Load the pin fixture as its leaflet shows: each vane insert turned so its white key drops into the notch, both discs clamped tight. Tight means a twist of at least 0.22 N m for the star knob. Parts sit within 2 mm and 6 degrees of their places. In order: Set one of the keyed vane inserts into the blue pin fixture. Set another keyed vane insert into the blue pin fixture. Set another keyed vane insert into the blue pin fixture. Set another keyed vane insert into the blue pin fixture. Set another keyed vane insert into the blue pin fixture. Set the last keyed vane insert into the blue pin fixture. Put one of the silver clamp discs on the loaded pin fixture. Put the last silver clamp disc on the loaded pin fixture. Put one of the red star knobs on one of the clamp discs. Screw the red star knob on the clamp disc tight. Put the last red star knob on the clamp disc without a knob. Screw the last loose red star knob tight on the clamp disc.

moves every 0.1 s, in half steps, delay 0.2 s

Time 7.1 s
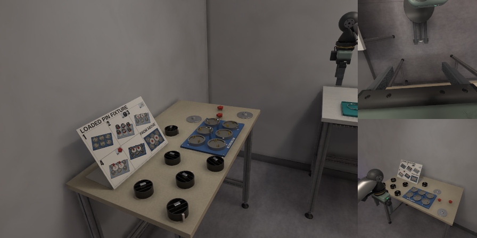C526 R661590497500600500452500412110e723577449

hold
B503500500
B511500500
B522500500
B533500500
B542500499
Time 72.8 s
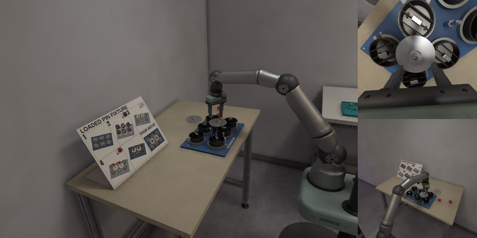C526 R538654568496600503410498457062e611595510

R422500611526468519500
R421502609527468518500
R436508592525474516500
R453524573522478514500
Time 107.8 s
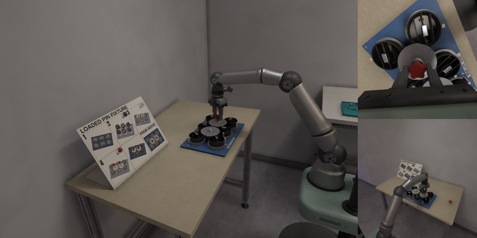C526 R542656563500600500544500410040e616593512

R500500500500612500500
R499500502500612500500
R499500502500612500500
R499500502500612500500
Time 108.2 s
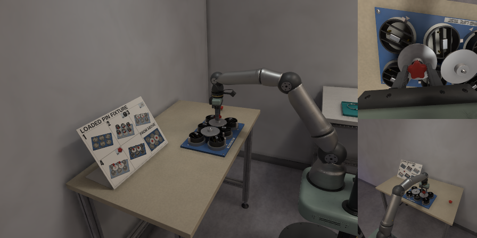C526 R542656563500600500460500408040e614593509

R499500502500612500500
R499500502500612500500
R499500502500612500500
R500500500500612500500
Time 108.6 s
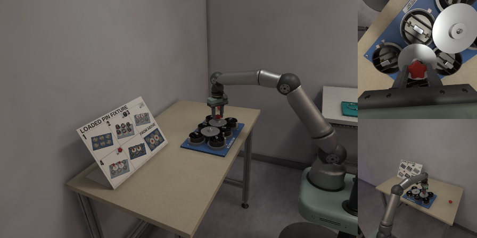C526 R542656563500600500404500471040e612593506

R500500500500614500500
R500500500500612500500
R500500500500612500500
R500500500500612500500
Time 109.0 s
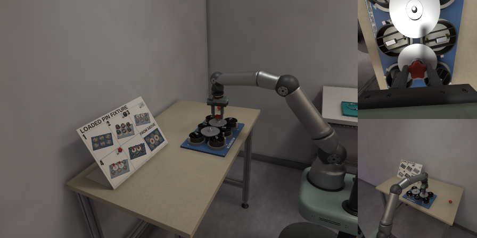C526 R542656563500600500416500555040e609594502

R500500500500612500500
R500500500500604500500
R500500500500564500500
R500500500500522500500
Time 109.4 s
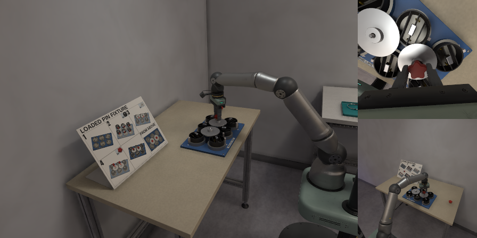C526 R542656563500600500488500599040e606595499

hold
hold
R500500500500500500515
hold
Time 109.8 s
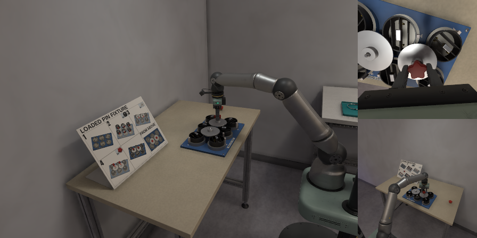C526 R542656563500600500517500599040e605596498

hold
hold
R500500500500490500500
R500500500500450500500
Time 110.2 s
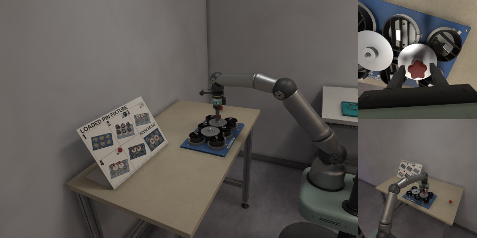C526 R542656563500600500517500599055e605596498

R500500500500408500500
R502500501500390500500
R502500501500386500500
R500500500500384500500
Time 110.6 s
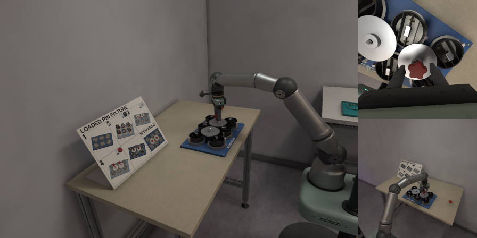C526 R541656563500600500479500598055e606595500

R500500500500384500500
R500498500500386500500
R500500500500386500500
R500500500500386500500
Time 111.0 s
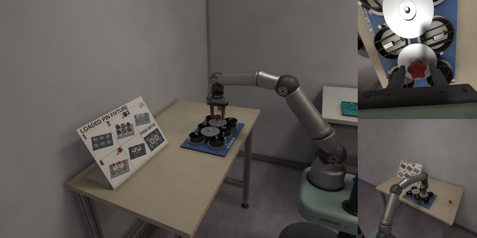C526 R542656563500600500411500545055e610594503

R500500500500386500500
R500500500500386500500
R500500500500386500500
R500500500500386500500
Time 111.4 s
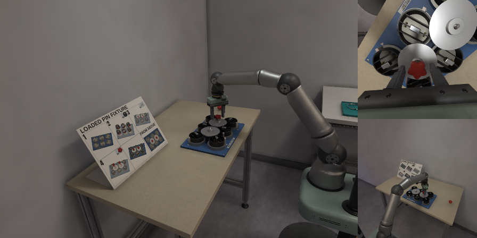C526 R542656563500600500409500459055e613593507

R500500500500386500500
R500500500500386500500e507500508
R502500501500386500500
R501500498500386500500
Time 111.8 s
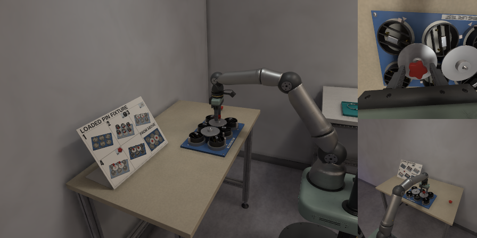C526 R542656563500600500474500404055e615593510

R502500501500386500500
R500500500500386500500
R500500500502386501500
R500500500502386501500
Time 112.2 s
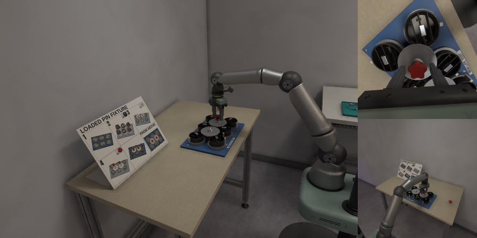C526 R542656563500600500558500418055e617593513

R500500500500384500500
R500500500500386500500
R500500500500394500500
R500500500500434500500
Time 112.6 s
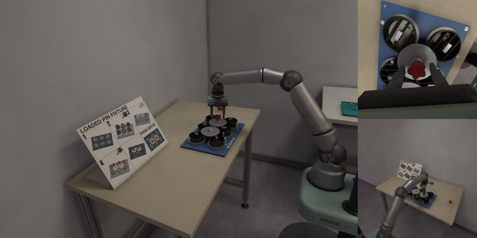C526 R542656563500600500600500494055e619593516

R500502500500478500460
R500500500500498500460
R500500500500502500461
hold
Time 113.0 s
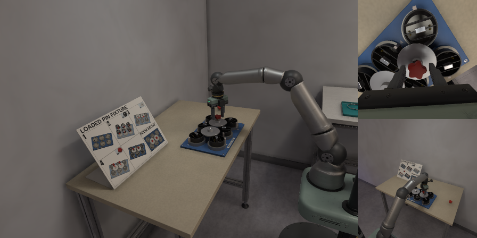C526 R542656563500600500590500544039e621593518

R500500500500508500500
R500500500500550500500
R500500500500594500500
R498500499500612500500
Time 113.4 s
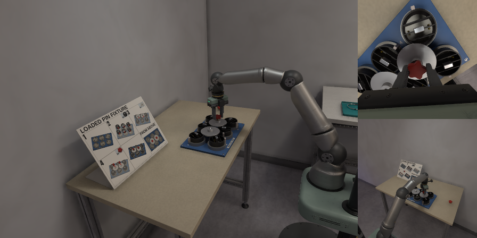C526 R542656563500600500593500537038e620593518

R498500499500614500500
R498500499500614500500
R498500499500616500500
R498500499500616500500
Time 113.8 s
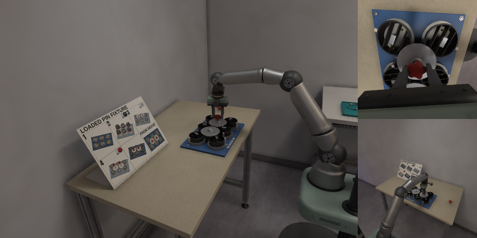C526 R542656562500600500589500454038e619593515

R498500499500614500500
R497500500500614500500
R497500500500616500500
R497500500500616500500
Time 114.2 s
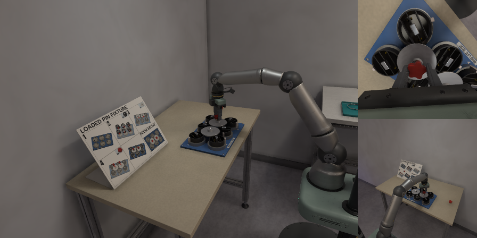C526 R542656562500600500520500402038e616592511

R497500500500614500500
R497500500500614500500
R497500500500614500500
R499500502500616500500
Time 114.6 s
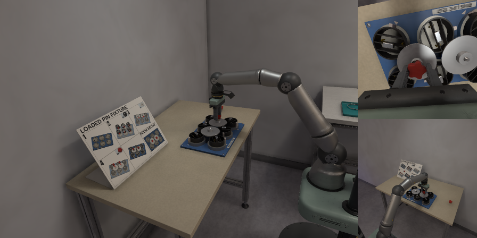C526 R541656562500600500436500423038e614593508

R499500502500616500500
R499500502500614500500
R499500502500614500500
R499500502500616500500
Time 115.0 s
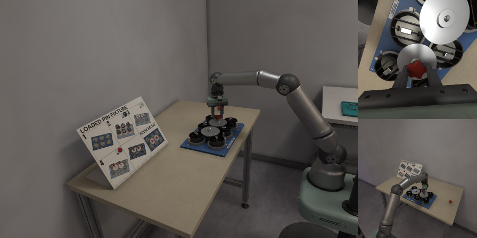C526 R541657563500600500400500501038e611593505

R499500502500612500500
R499500502500594500500
R499500502500574500500
R499500502500566500500e488504486
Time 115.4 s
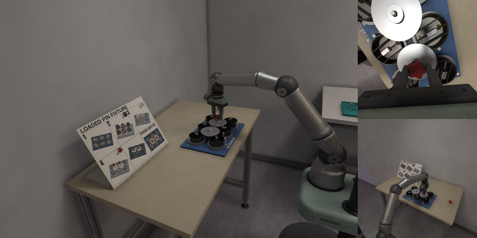C526 R541657563500600500435500576038e608594502

R499500502500564500500
R499500502500566500500
R499500502500566500500
R499500502500566500500
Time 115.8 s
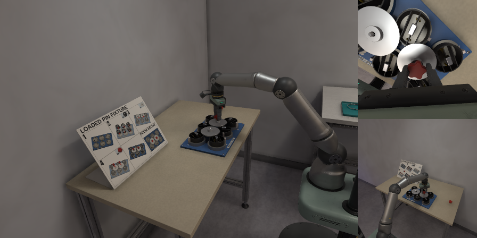C526 R542657563500600500481500598038e606595500

R499500502500562500500
R499500502502540501500
hold
R499500502500506500500
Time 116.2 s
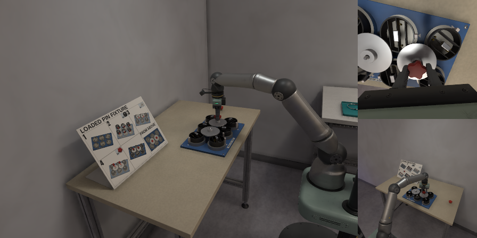C526 R542657563500600500525500597039e604596498

hold
hold
R500500500500500500500
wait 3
R498500499500500500517
hold
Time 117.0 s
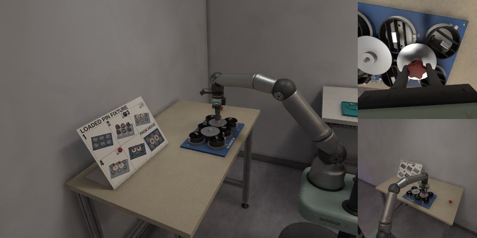C526 R542657563500600500527500596038e604596497

hold
hold
hold
R500492503500502500500
R500480503
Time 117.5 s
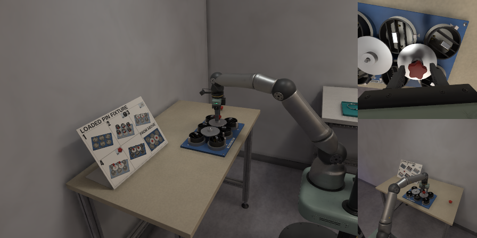C526 R542657563500600500527500596055e604596497

R500464500500502500500
R500452500
R501464506502496501500
R502484514502488501513
